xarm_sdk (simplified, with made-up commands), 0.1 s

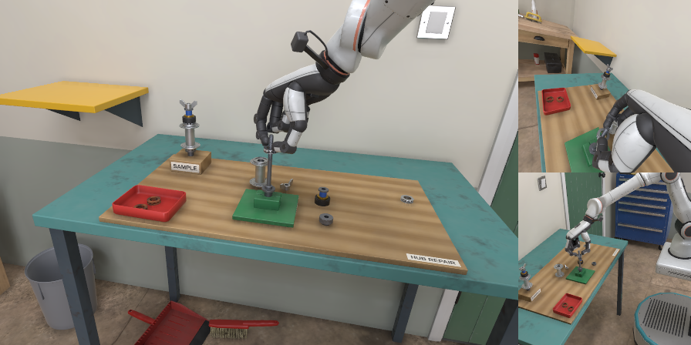R 582 394 155, -16 20 -97, 75 66 1, 11, tips 25 44 155, 26 87 157, 9 64 89, -15 61 79, -31 60 72. Base. Camera -74 291 401, 90 17 -41, 20 -98 4
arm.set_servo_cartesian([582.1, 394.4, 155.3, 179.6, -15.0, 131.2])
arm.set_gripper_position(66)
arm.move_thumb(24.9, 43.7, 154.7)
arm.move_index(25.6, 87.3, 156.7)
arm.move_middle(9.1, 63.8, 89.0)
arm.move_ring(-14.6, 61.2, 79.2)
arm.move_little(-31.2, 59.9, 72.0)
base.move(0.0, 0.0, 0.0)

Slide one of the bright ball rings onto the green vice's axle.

arm.set_servo_cartesian([582.9, 394.3, 115.9, 179.4, -15.0, 131.1])
arm.set_gripper_position(0)
arm.move_thumb(25.8, 56.4, 149.3)
arm.move_index(27.5, 75.4, 151.2)
arm.move_middle(9.1, 63.2, 89.3)
arm.move_ring(-14.6, 61.0, 79.2)
arm.move_little(-30.4, 59.4, 72.5)
base.move(0.1, 0.1, 0.0)
